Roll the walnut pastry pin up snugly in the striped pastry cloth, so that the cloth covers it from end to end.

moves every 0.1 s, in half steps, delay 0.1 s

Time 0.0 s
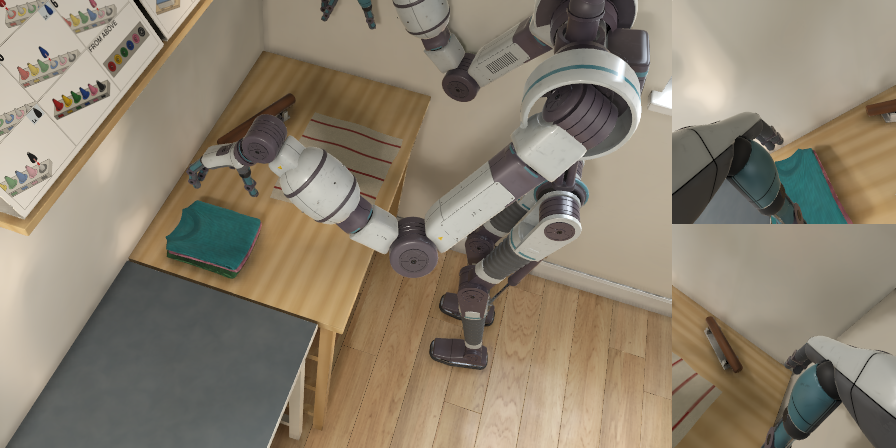C553 R524803666500600501404500526119t521486652i530630654m506630655e616837645 L446822518500600500597500474119t521513652i530370654m506370654e562826477

hold
B500502500
B500508500
B500516500
B500524500
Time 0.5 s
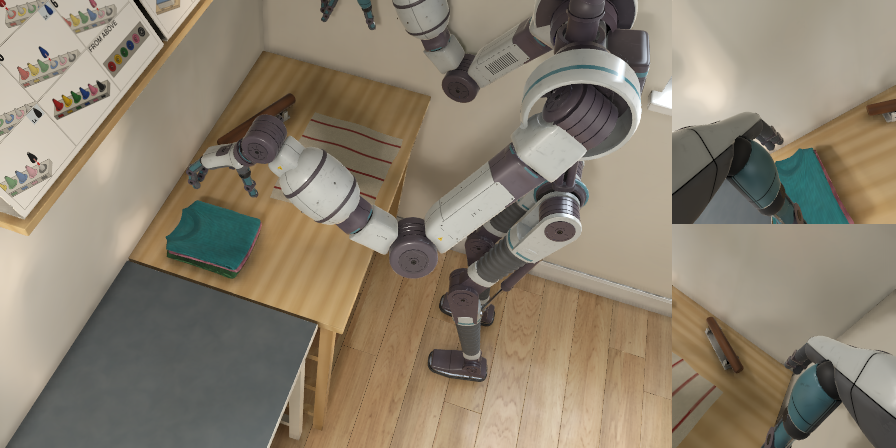C553 R524803665500600500404500526119t521486652i530630654m506630655e616837644 L446822517500600499597500474119t521513652i530370654m506370654e561826476

B500529500
B500532500
B500532499
B500530499
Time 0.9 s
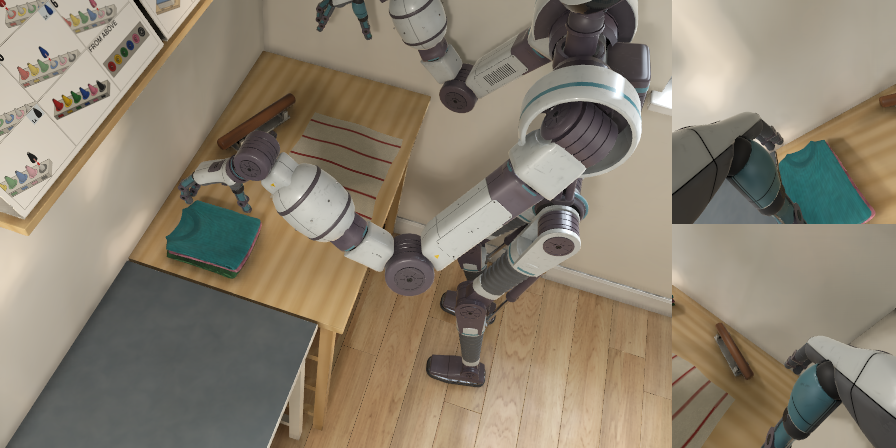C553 R520803650500600501404500526119t521486652i530630654m506630655e612837630 L442822502500600500597500474119t521513652i530370654m506370654e557826461

B500526500
B500520500
B500513500
hold
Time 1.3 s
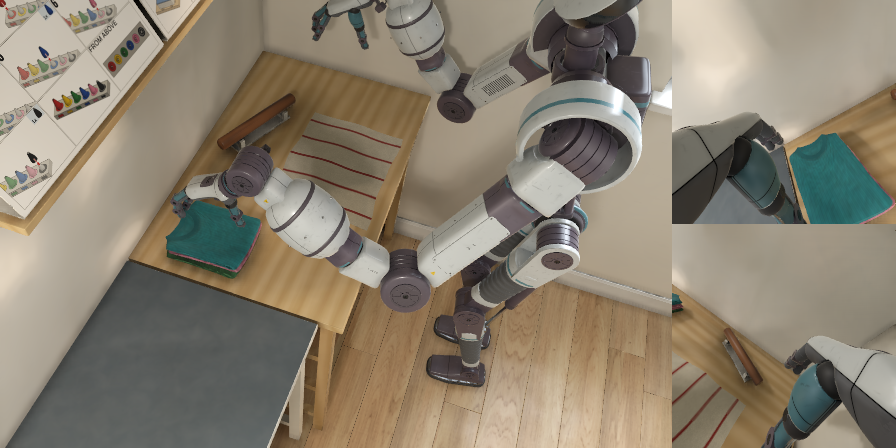C553 R517802641501600501404500526119t521486652i530630654m506630655e610837621 L440822493500600500597500474119t521513652i530370654m506370654e555826453

hold
hold
hold
hold
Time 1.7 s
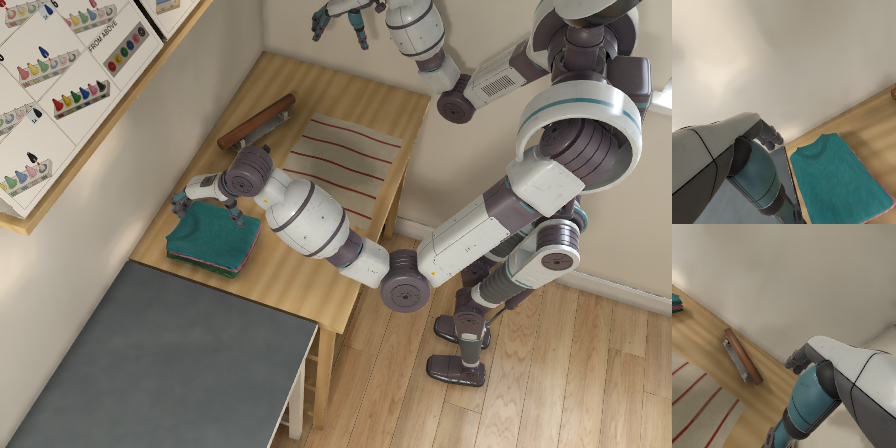C553 R518803643500600501404500527119t521486652i530630654m506630655e610837621 L440822494500600500597500474119t521513652i530370654m506370654e555826453

hold
hold
hold
hold
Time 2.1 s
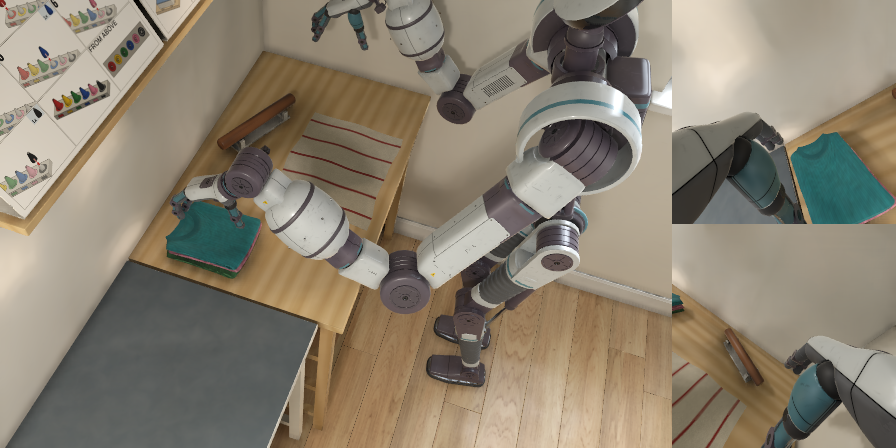C553 R518803642500600501404500526119t521486652i530630654m506630655e610837621 L440822493500600500597500474119t521513652i530370654m506370654e555826453

hold
L500500502
Rt500503501i500497501m500496500 L502502523500504500500t500497501i500503501m500504500
Rt500507501i500493501m500493500 L508504548500510500500t500493501i500507501m500507500
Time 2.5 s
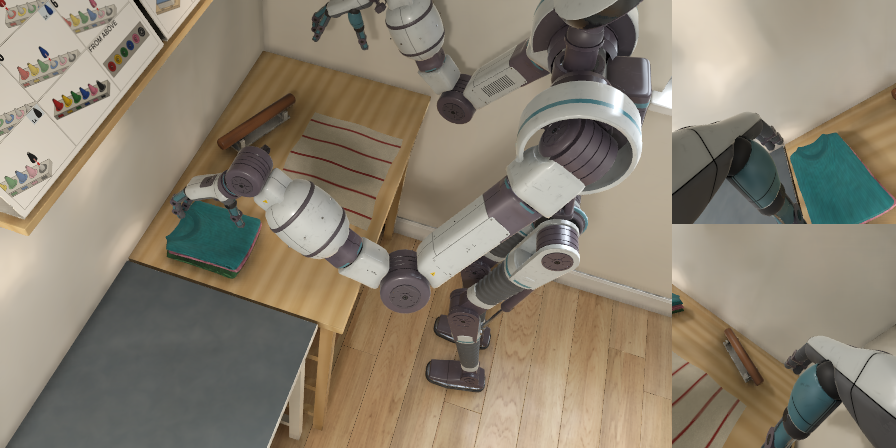C553 R518803642500600501404500526119t521487652i530629654m506630654e610837621 L440822495500600500596500473119t521513652i530371654m506370654e555826453

Rt500510501i500490501m500490500 L511508575500512500500t500490501i500510501m500510500
Rt500511501i500489500m500489500 L512508592500512500500t500489500i500511500m500511500
Rt500510500i500490500m500489500 L514510602500512500500t500490500i500510500m500511500
Rt500511500i500490500m500489500 L514508604500512500500t500490500i500510500m500511500
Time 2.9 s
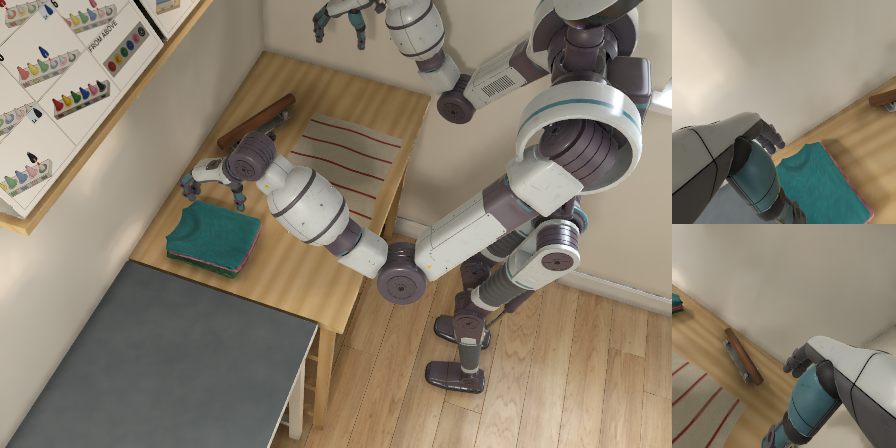C553 R518803642501600501404500526096t521499654i530615655m506617654e610837621 L443824514500600500593500464096t522500653i530384655m506383654e554827461

Rt500510500i500490500m500489500 L516510604500512500500t500489500i500510500m500511500
Rt500510500i500489500m500489500 L515510606502512500500t500488500i500511500m500511500
Rt500511500i500489500m500489500 L515510606502512500500t500499500i500499500m500501500e489494537
Rt500510500i500490500m500490500 L513508606500512500500t500491500i500504500m500503500e482486523
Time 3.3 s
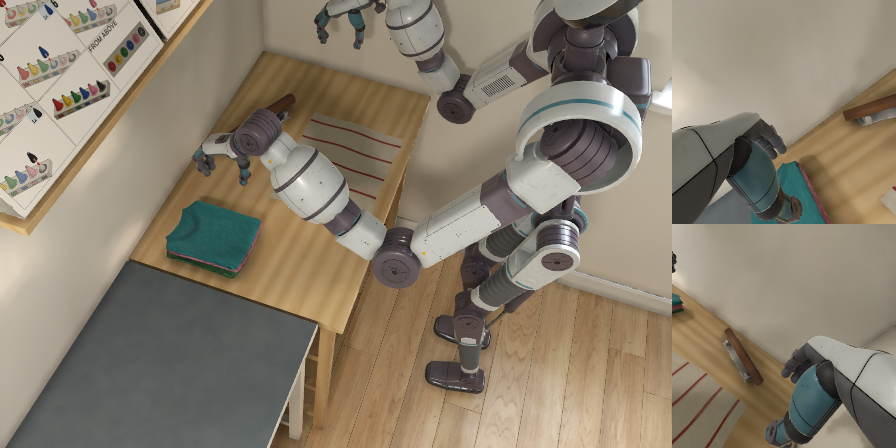C553 R518803642501600501404500526070t522512654i530602655m506603655e610837621 L446826536500600500590499456073t522489653i530396655m506395654e552826471

Rt500508500i500496500m500495500 L513508606500514500500t499500500i500501500e475478514
Rt500502500i500497500m500496500 L515512606502514500500t500496500m500505500e477478516
Rt500502500 L516510604502512500500t500498500i500504500m500504500e475476516
Rt500502500i500496500m500498500 L515510606502512500500t501488499i500507499e470472519
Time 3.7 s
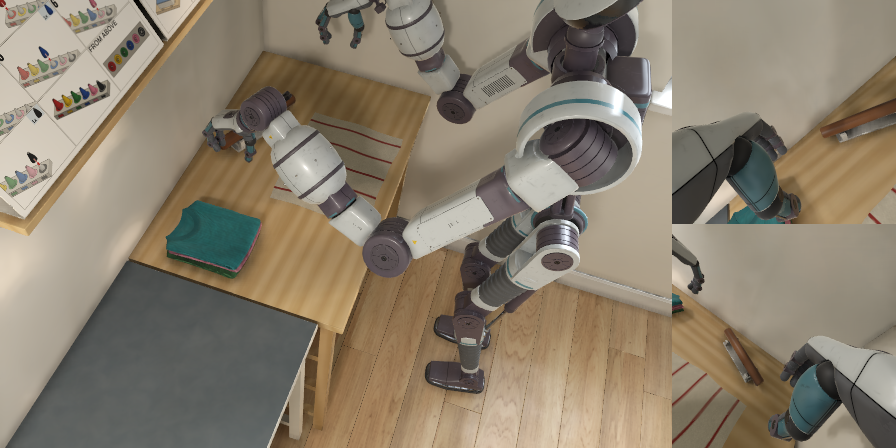C553 R518803642500600501404500526058t522518654i530597655m506597655e610837621 L449828559500600499585499448068t521486653i530397655m506398655e546821475

Rt500500499i500499500 L513508606502512500500t500500499i500500499e464464518
Rt500501500 L513508606502512500500t500501500i500501500e462458520
L514510604502512500500e466462528
Rm500501500 L514516602502512500500e481474549
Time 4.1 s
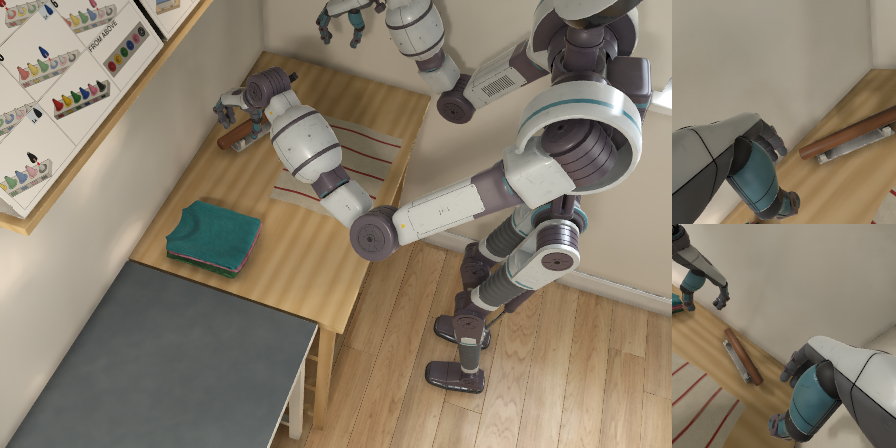C553 R518802642500600501404500526056t522519653i530596655m506596655e610837621 L452830579500600499581499441064t521484653i530399654m506399655e540815479

L516520604502512500500e495486564
L516522604502512500500
L514534600502512500500i500499500
L513546596502512500500
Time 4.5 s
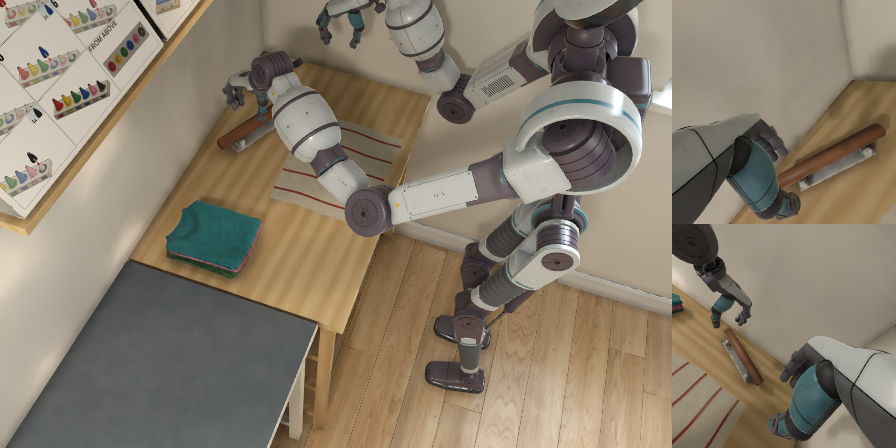C553 R518803642501600501404500526056t522520653i530596655m506597655e610837621 L455835601500600499575499434064t521484653i530400655m506399655e538810492

L511556585
L510562571
L507560552
L504550535e504496521
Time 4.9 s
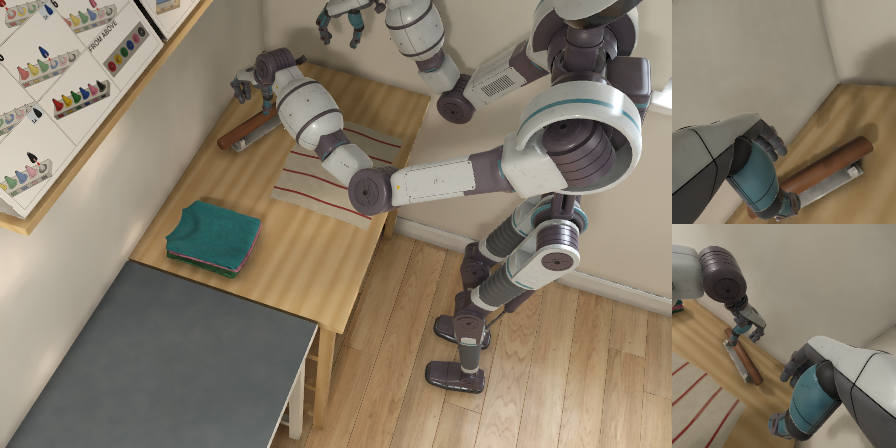C553 R518803642501600501404500526056t522520653i530596655m506597655e610837621 L458848619501600499573499431065t521484653i530400655m506399655e541809509

L503528517e497494504
L501510504
hold
hold
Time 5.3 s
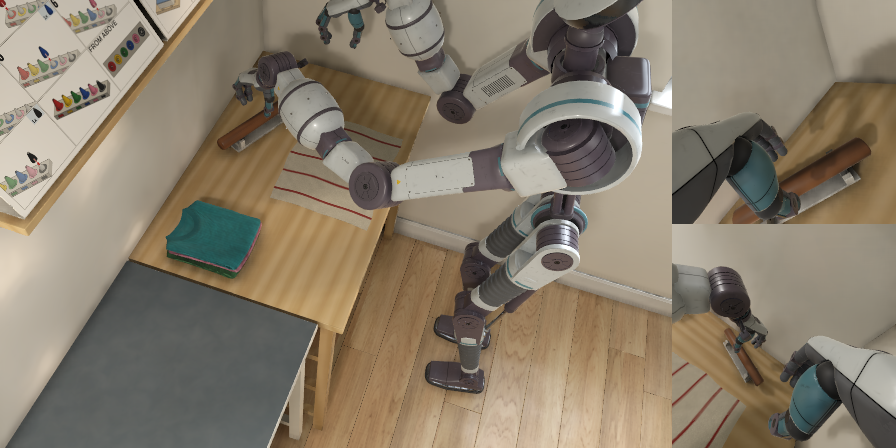C553 R518803642500600501404500526056t522520653i530596655m506597655e610837621 L458852621500600500573500431065t521484653i530400655m506399655e541808509

L500518500t500498500i500502500m500502500
L498536498t500495500i500505500m500505500
L501552496
L500550498t500499500i500501500m500501500
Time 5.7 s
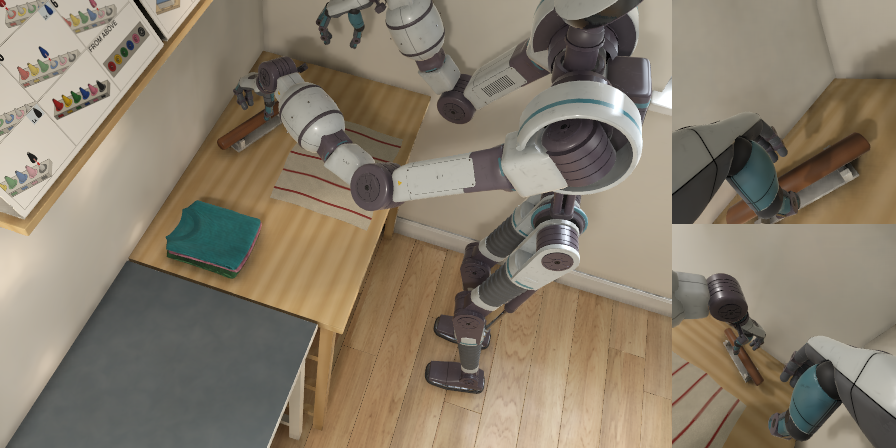C553 R518803642501600501404500526056t522520653i530596655m506597655e610837621 L458857621500600500573500431059t521482653i530403655m506402655e541809510

L500542498t500493499i500505499m500502499e503506496
L500530500t499500500i500502500m500502500e497498493
L500516498t500498500m500501500
L500504500t501492500i500506500m500504500
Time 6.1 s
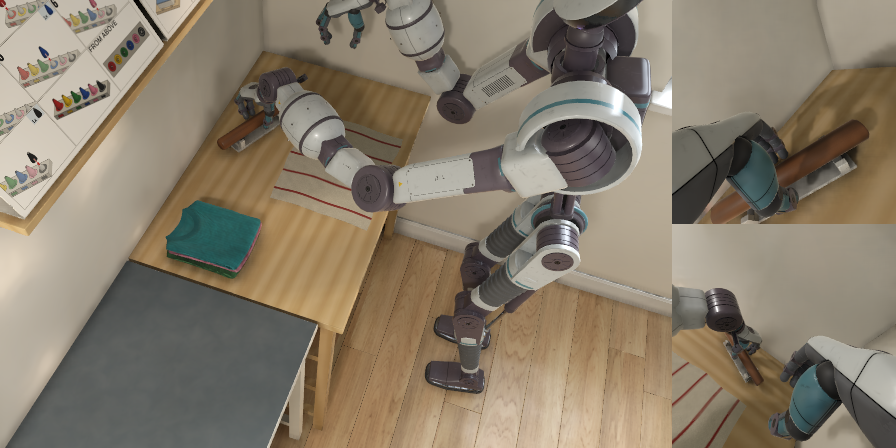C553 R518803642500600501404500526056t522520653i530596655m506597655e610837621 L458865621500600500573500431053t521478653i530406655m506405654e542810509

Lt500500501i500499500m500501500
Lt500501500i500501500m500501500
Lt499500500i500502500m500503500
Lt500494500i500508500m500507500
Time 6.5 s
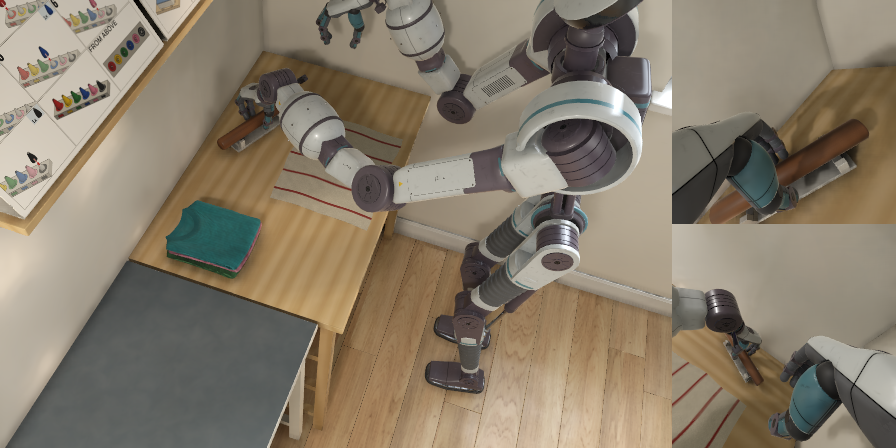C553 R518803642500600501404500526056t522520653i530596655m506597655e610837621 L458865621500600500573500431049t521477653i530408655m506407654e542810509

Lt500490500i500510500m500510500
Lt500489500i500511500m500511500
Lt500500499i500501500m500499500
Lt501489497i500506498m500501499
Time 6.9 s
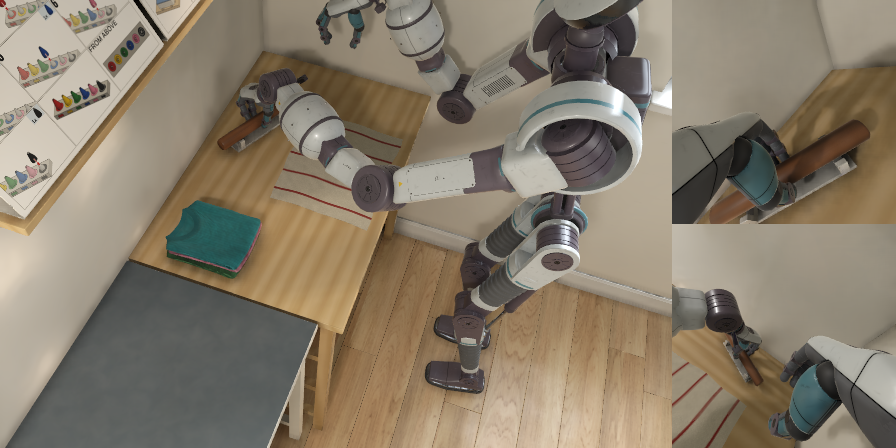C553 R518803642500600501404500526056t522520653i530596655m506597655e610837621 L458865621500600500573500431035t521471654i530416655m506415655e542810509

Lt502476493i500513495m500504497
L500498500t503468489i500520493m500509496
L500486500t503470491m500509497
L500470500t503469490i499522493m500511497
